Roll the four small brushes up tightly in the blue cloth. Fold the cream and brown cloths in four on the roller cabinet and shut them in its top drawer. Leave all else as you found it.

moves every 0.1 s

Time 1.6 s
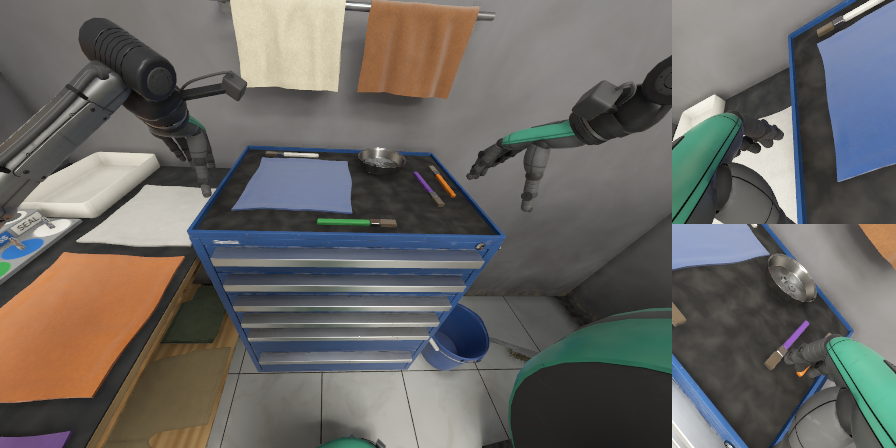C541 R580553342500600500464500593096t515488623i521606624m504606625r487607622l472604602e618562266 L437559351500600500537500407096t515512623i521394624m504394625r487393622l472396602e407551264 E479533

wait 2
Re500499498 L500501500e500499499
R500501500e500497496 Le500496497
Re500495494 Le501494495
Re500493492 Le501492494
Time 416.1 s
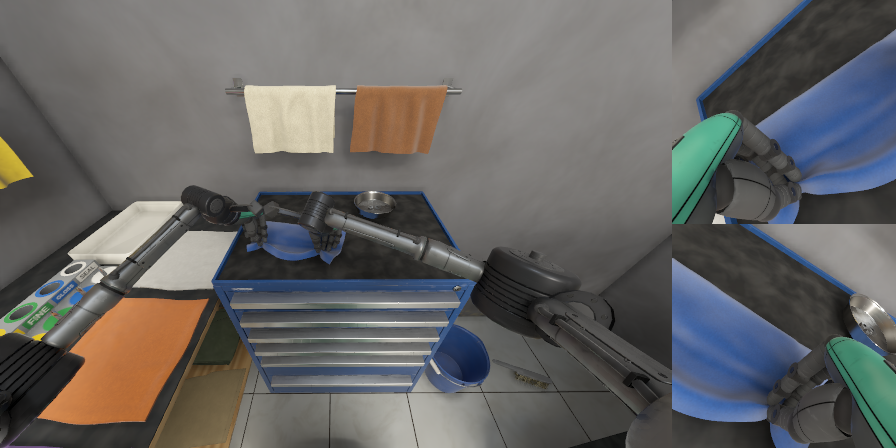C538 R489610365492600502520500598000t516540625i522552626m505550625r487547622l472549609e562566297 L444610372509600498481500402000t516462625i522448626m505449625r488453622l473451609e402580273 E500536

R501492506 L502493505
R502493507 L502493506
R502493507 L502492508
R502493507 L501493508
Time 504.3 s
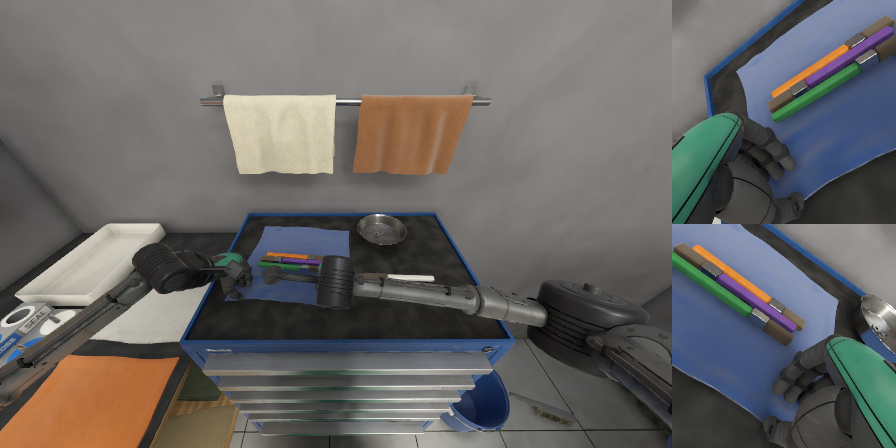C538 R494616329492600501508500600021t515529624i521565625m505564625r488565622l473568609e581573289 L443616333509600499493500400021t515471624i521435625m504436625r487435622l472433609e386581242 E500536

Rt500505500i500496500m499496500r500495500l500496500 L500502500t500495500i500505500m500504500r500505500l500505500
R500502501i500496500m499495500r500495500l500496500 L500502501i500505500m500505500r500505500l500505500
Rt500505500i500496500m500495500r500494500l500496500 Lt500494500i500506500m500505500r500505500l500506500
R500502501t500505500i500496500m500496500r500495500l500496500 L500502501t500495500i500506500m500504501r500505500l500506500
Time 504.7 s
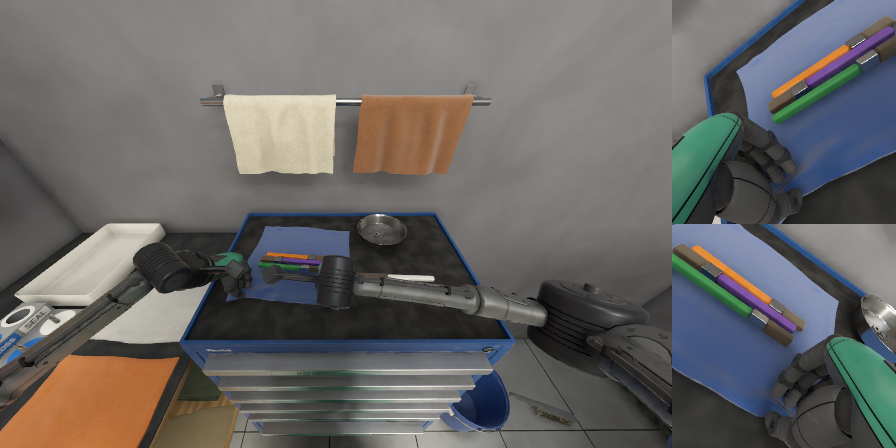C538 R495616329492600501508500600011t515534624i521561625m504559625r487560622l473564609e581573289 L443616334509600499493500400011t515467624i521440626m504441625r487440622l472439609e386582242 E500536

R500502501i500496500m500496500r500495500l500496500 L500502501500500500500t500496500i500506500m500504501r500505500l500506500
R500502501t500505500i500495500m500496501r500494500l500496500 L500503501t500495500i500506500m500504501r500506500l500506500
R500502501t500505500i500495500m500496501r500494500l500496500 L500503501t500495499i500507499m500505500r500506500l500506500
R500502501t500505500i500495500m500496501r500494500l500496500 L500503501t500494500i500507499m500505500r501506500l500506500
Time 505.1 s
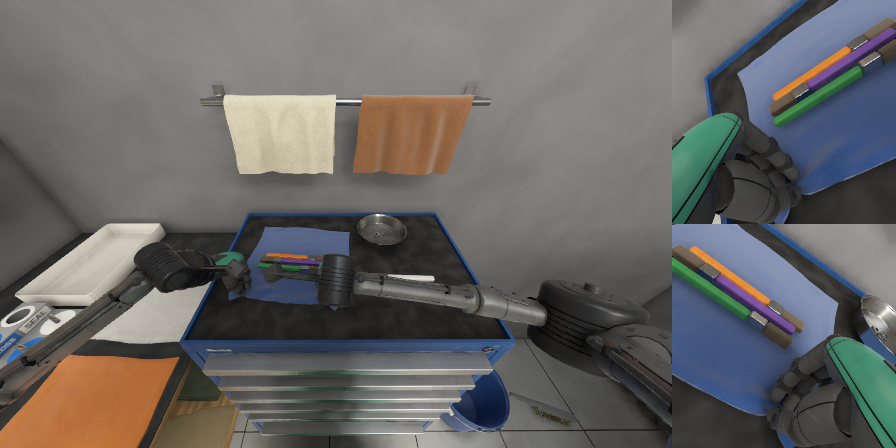C538 R495616330492600501508500600001t515538625i521556626m504554625r487553622l472559609e581573289 L443616334509600500493500400002t515463625i521446626m504446625r487447622l472446610e386582242 E500536

R500502502t500507499i500495500m500495500r500494499l500496500 L500503501t500493499i500507498m500505500r501506500l501505500
Rt500508499i500494499m500495500l500496500 L500503501t500497499m500505500
Rt500504499i500493499m500495500l500496500 L500503501t500494499i499504499m500501500
R500503501t500509497i500495498m500498499r500499500l500494500 L500503501t501485495i499507497m500502498
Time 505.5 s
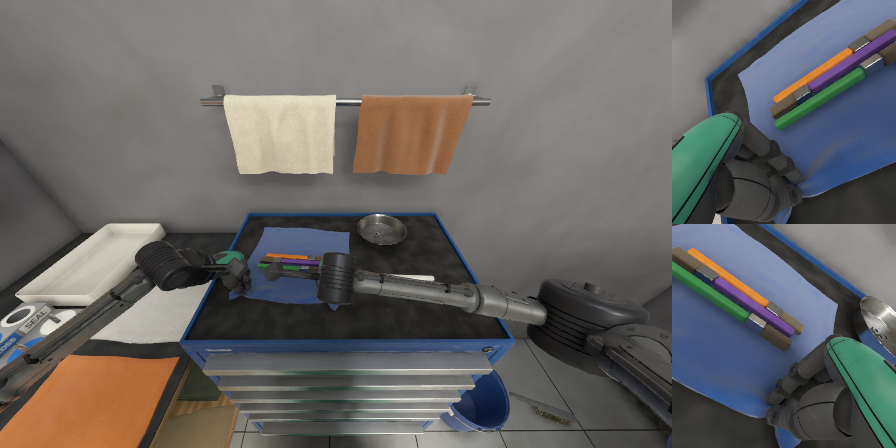C538 R495615331491600501508500600000t515537626i521553626m504550626r487547621l472554609e581573289 L443616335509600500493500400000t515465626i522449626m504450626r488452622l473451610e387582243 E500536

R500503501t501518494i499491497m500496498 L500503501t502477492i498511496m501504497
Rt502526490i498488495m501494496 Lt503472489i498514494m501506497
R500502501t503528489i498486495 Li498515494
Lm500506497
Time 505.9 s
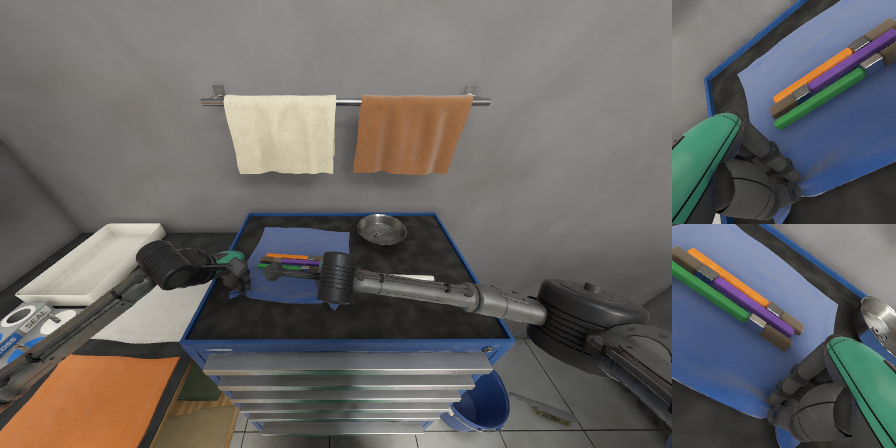C538 R495616331491600500508500600000t515538626i520552626m504550625r487547621l472549609e581573289 L443616335509600499493500400000t515462626i521448626m504449625r488452622l473451610e387582243 E500536

hold
hold
hold
R500499501 L500499501
R500496502 L500496502
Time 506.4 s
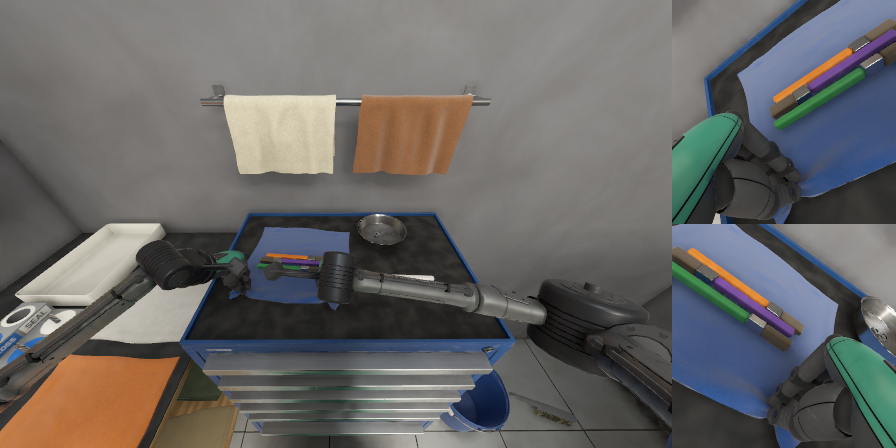C538 R495615331491600500508500600000t515538626i520551626m504550625r487547621l472549609e581573289 L443615335509600499493500400000t515462626i521448626m504449625r488453622l473451610e387582244 E500536

R500493503 L501494502500501500500
R500491503t503527489 L501492502
R500491502501501501500 L500491501
R500491501 L500491501
